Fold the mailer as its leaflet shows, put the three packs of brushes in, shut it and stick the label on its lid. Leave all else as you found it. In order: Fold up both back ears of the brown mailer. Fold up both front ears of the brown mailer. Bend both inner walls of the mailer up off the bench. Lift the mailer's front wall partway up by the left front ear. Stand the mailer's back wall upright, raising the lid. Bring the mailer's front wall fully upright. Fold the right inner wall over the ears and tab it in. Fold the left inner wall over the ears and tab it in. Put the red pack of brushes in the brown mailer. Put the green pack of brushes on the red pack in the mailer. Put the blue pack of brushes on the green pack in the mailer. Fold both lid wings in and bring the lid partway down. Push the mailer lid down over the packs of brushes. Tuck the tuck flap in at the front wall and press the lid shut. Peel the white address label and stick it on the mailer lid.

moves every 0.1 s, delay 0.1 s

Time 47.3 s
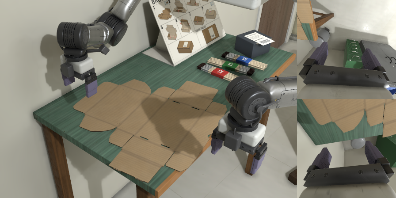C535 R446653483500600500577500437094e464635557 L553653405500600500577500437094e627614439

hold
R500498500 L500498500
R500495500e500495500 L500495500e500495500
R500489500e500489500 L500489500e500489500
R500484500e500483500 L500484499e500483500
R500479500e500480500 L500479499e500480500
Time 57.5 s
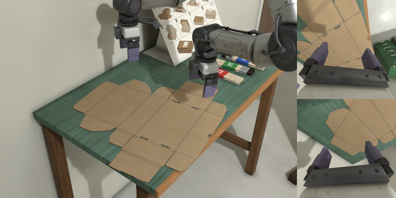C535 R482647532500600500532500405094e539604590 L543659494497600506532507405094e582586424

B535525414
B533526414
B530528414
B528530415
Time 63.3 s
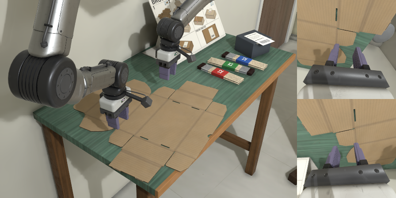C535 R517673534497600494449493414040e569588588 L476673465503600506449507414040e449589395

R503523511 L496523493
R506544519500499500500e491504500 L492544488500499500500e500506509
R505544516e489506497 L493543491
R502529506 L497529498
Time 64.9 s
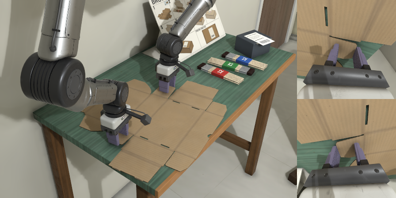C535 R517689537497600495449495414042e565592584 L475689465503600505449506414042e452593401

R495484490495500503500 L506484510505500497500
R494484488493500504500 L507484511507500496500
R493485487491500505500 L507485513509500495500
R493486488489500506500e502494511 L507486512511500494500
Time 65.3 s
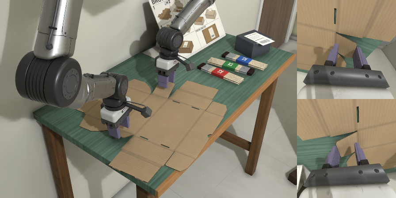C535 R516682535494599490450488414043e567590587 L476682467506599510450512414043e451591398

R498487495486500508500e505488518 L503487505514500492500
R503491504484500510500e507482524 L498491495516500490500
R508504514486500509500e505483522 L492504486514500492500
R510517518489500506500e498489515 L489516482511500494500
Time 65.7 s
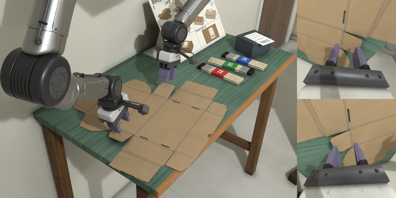C535 R516677534485595474452470418040e569585593 L477677468516595526452530418040e447586393

R507522512490500505500 L493522488510500495500
R503521505492500505500 L497521495508500495500
R500515500495500503500 L501515501505500497500
R498508497 L501508504
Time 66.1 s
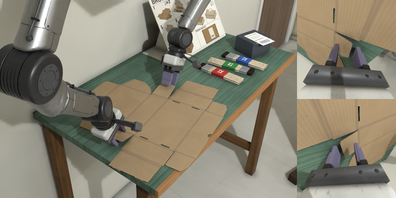C535 R519686539476589460455454424040e567583597 L474686463524589540455546423040e443584392

R495502493 L505503506
R495498490 L505499509
R495493491 L506493510
R495488491 L505487509
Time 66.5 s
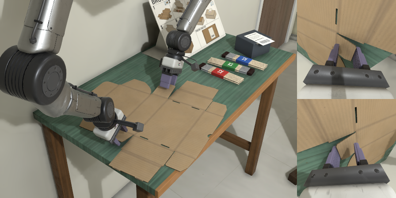C535 R517687536476588459455453424041e565585596 L476687466524588540455547424040e444586394

R494482489 L507482511e499498497
R492479486 L507479513
R490481483501500500500 L510480518
R488484478502500499500 L512484522498500501500
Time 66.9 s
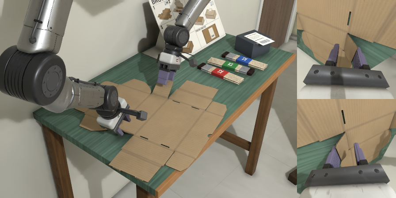C535 R514679531476588460455453424040e567585595 L478679470524588540455547424040e444586393

R486491475503500498500 L515491525496500502500
R485497474505500497500 L515497527495500503500
R485504474507500496500 L515505525493500504500
R487511476508500495500e485520472 L513511522492500505500
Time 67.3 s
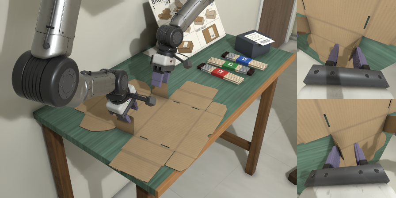C535 R509676522479591464454458422040e567589588 L484676480521591536454542422040e450591398

R488517480509500495500e482519472 L511516519491500505500
R490520484510500495500 L510520517490500505500
R493520488510500494500 L508520513490500506500
R496518492510500494500 L505518508490500506500
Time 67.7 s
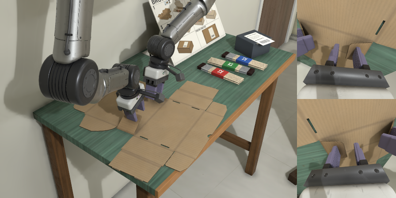C535 R503683513487597478451474417040e560598576 L489683489513597522451526417040e458598409

R497514495508500496500 L503514504492500505500e507508519
R499510498505500497500 L501510502495500503500
R499506500 L500506501
R500502501501500499500 L499502500499500500500
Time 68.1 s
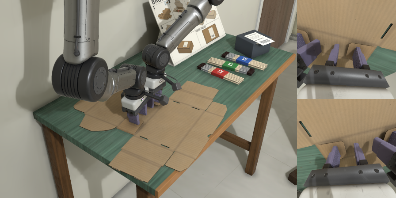C535 R502688511493599488450486415040e556601568 L490688490507599512450514415040e462602418

R502492503502500499500 L498492497498500501500
R505480507503500498500 L496480492497500502500
R515467511504500498500 L498467481496500502500
R528461514504500498500e526485523 L502460469496500502500
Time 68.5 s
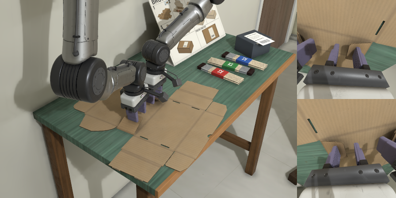C535 R504683513495599491449490414040e557601569 L489683488505599509450510414040e462601416

R548467512e536479524 L514467453
R565480508e544474520 L525480440
R578493503e547471514 L536493431
R582501500e544471509 L541501429
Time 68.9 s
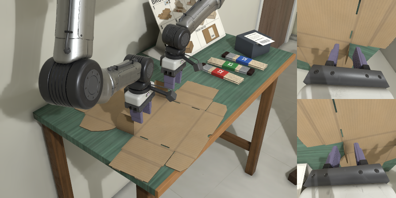C535 R525671517496600494449493414040e571593577 L496671467504600506450507414040e462594399

R578508496e537476500 L543508436
R567511491e529483493 L542512446
R544509492e517490493 L529509466
R521505496 L513505483
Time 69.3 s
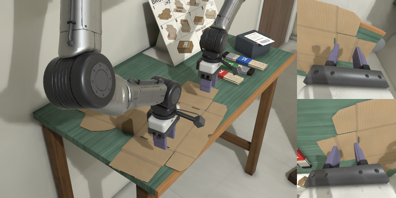C535 R556675515496600494449493414040e587583578 L513675442504600506449507414040e469585385

R504502500 L502502496
hold
hold
hold
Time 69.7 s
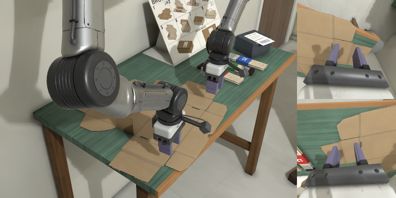C535 R558675514496600494449493414040e589581577 L515675440504600506450507414040e471583384

hold
hold
R512518498 L507518492
R522534496 L514534485e512510512
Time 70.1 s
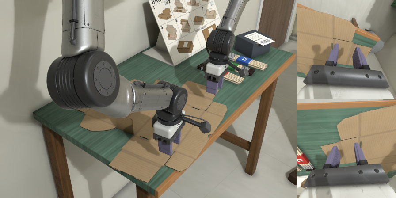C535 R558676514496600494449493414040e589581577 L515676440504600506450507414040e471583384

R519535495 L513535488
R506526498 L504526496
R498519500 L499519502
R498513499 L501513502
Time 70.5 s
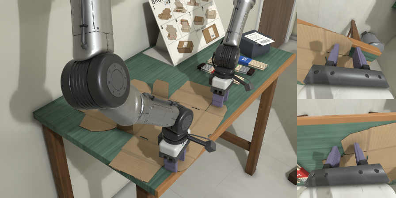C535 R564689513496600494449493414040e588585570 L519689436504600506449507414040e476587389

R499506496 L503506503
R497503495 L503502505
R496503493 L505502507
R495502491 L506502509
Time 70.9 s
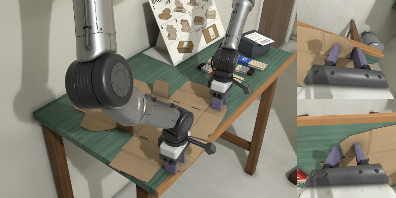C535 R564691512497600495449494414041e586587568 L519691437503600505449506414039e477589391

R496500492 L504499506
R496497494 L503496506
R498492497e500499504 L503492505
R497488495 L503488505
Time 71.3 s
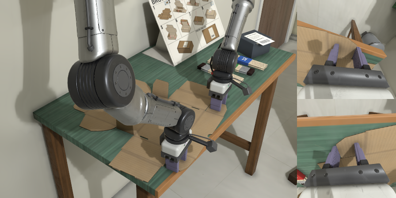C535 R563691511497600495449494414042e586587567 L520690438503600505449506414042e478589392

R496486493498500501500 L503485506
R496484491497500502500 L504484508503500498500
R495483490495500503500 L505484510505500497500e494496495
R494484488493500504500 L506484511507500496500
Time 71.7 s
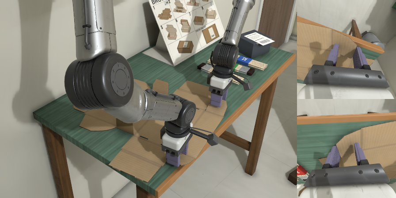C535 R562685509496600494449493414043e588586569 L521685439504600507449508414042e477587389

R493485487491500505500 L507485513509500495500
R493486488489501506500 L507486512510500494500
R497487495486501508500 L503488505514500492500
R503491504484500509500 L497491495516500491500
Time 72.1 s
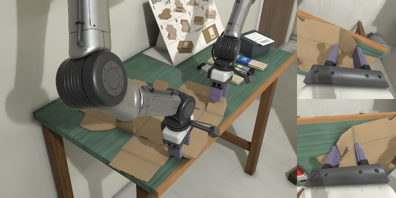C535 R561678507489598483450480416042e590582573 L523678442510598517450520416042e474585386

R508504514486500508500 L491504486514500492500
R510516518489500506500 L489516483511500493500
R507523513491500505500 L493523488509500494500
R503521505492500505500 L498521494508500496500
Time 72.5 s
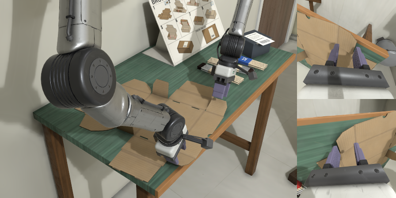C535 R564682512479591465453459421040e592578579 L519682437521591535454541421040e470580381

R500514498495500503500 L502515500505500497500
R499507495e496506495 L503508503e502505505
R495503494 L502502508e498506506
R494499492 L504499510e498505505
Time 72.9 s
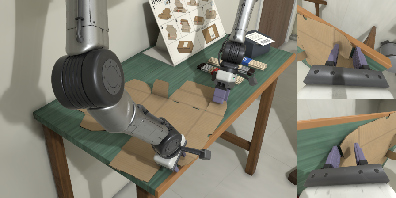C535 R563687511476588460455453424040e592580575 L520687437524588540455547424040e474582382

R496493490 L507493509
R495487490 L506487509
R492482489 L506482511
R491479486 L507480514
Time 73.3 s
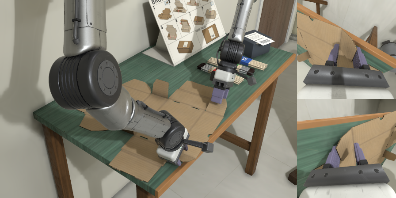C535 R561683507476589460455453424041e591581576 L522683441524588540455547424040e472583383

R490481483 L510481518499500501500
R488484479502500499500 L513484522
R486491476504500498500e491512489 L515490525497500502500
R485497473505500497500 L515497525495500503500e510515519
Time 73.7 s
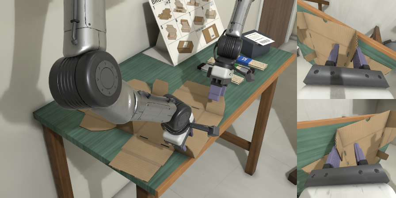C535 R557676500477590462454455423041e590581576 L527676449523589539455545423040e472583384

R484505474506500496500 L515504526493500504500
R486511477508500495500 L513511523492500504500
R489516480509500495500 L512516520491500505500
R490520483510500494500 L510520516490500506500
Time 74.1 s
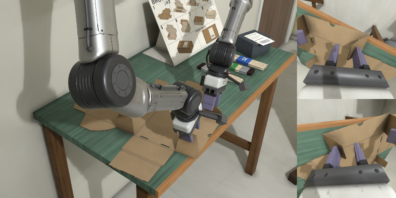C535 R551678491482593469452464420040e585588567 L532678458518593531453536419040e478590393

R493520488510500494500 L507520512490500506500
R495518492510500494500 L504518508490500506500
R498514496508500496500 L502515504492500504500
R499510498505500497500 L501510502495500503500e504506514
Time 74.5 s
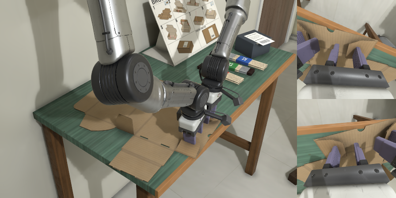C535 R548686485490598483450481416040e580594554 L535686463510598517450519415040e487595403

R500506500 L500506501497500502500e500504508
R499502500501500499500 L500502501e500502503
R501492503502500499500 L498491497498500501500
R502480508503500499500e507495511 L495480493497500501500
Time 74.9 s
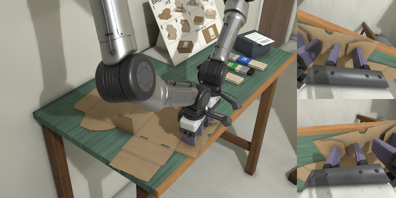C535 R548688485494599489449487415040e578595551 L536688464507599511450513415040e488597407

R503467519504500498500e513489524 L486467488496500502500
R500460532504500498500e515485533 L473460485496500502500
R494466549e512483546 L454466482
R490477564e506481556 L439478478
